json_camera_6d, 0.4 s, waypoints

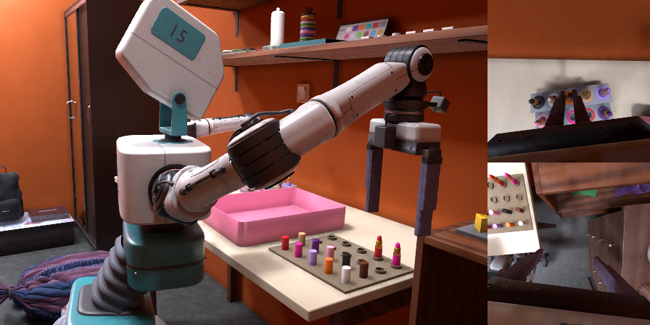R 266 94 749, -2 98 17, 30 17 -94, 128. L 125 36 1875, 35 80 48, 68 14 -72, 18. Base. Camera 463, 2 -98 -17
{"right": {"position": [0.266, 0.094, 0.749], "rotation": [0.953, -0.033, 0.301, 0.302, 0.171, -0.938], "gripper": 0.128}, "left": {"position": [0.125, 0.036, 1.875], "rotation": [0.648, -0.581, 0.493, 0.675, 0.138, -0.725], "gripper": 0.018}, "base": [0.000, 0.000, 0.000]}

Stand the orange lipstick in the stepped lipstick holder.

{"right": {"position": [0.266, 0.094, 0.749], "rotation": [0.953, -0.033, 0.300, 0.301, 0.171, -0.938], "gripper": 0.128}, "left": {"position": [0.126, 0.055, 1.878], "rotation": [0.648, -0.581, 0.492, 0.675, 0.138, -0.725], "gripper": 0.000}, "base": [0.000, 0.000, 0.000]}
